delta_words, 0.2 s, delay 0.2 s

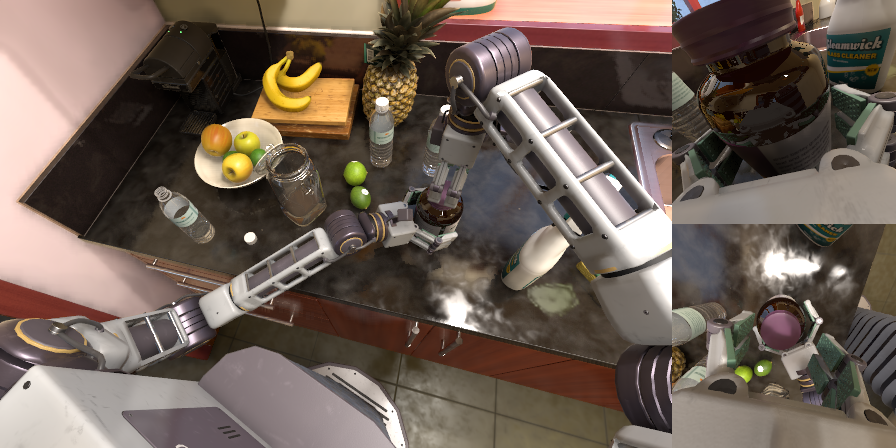R 161 506 360, 1 100 -1, -45 0 -90, 81. L 166 655 366, 92 29 28, 29 0 -96, 112. Camera 726, -10 87 48, 99 11 0

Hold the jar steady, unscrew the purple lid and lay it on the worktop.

R right 0 tipaway 0 L right 1 tipaway 0 close 52
